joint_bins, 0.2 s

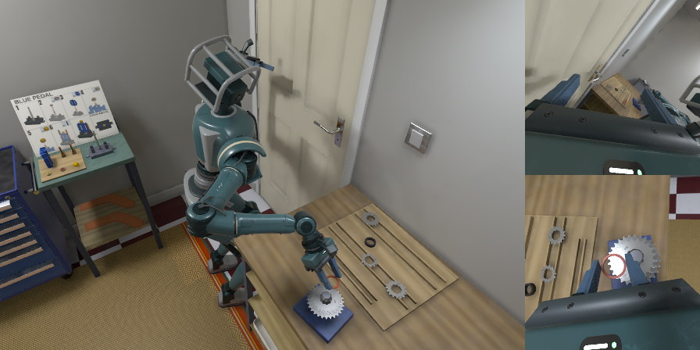R joints 81 130 -85 118 -115 62 55, 221 -665 138, 32 -51 -80, -85 -53 0, 44. L joints 22 50 55 129 -58 88 23, 285 310 410, 60 -80 -7, -71 -57 42, 110. Torso joints 319. Base. Camera -132 -1157 1063, 20 73 -66, 96 -27 -1

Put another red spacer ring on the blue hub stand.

134 136 123 117 131 122 113 95 127 126 129 129 128 129 127 255 130 128 128 128
